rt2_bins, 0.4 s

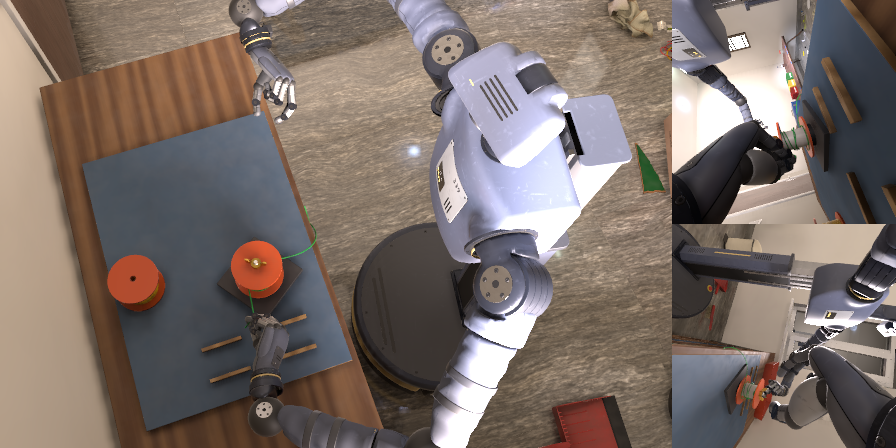R 437 -287 1010, 40 75 -53, -86 51 8, 37, tips 15 21 124, 24 72 126, 6 73 126, -10 40 66, -22 39 60. L 532 141 903, 52 -74 -42, 78 61 -11, 0, tips 17 -47 124, 25 -52 126, 7 -47 126, -10 -43 56, -22 -41 51. Base. Camera 429 507 2355, -7 -36 -93, -99 15 1

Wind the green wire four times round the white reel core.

0 128 128 128 128 128 128 159 128 128 128 128 128 128 128 128 128 128 128 128 128 128 128 113 125 126 129 128 130 255 128 128 128 128 128 128 128 128 128 128 128 128 128 128 128 128 128 128
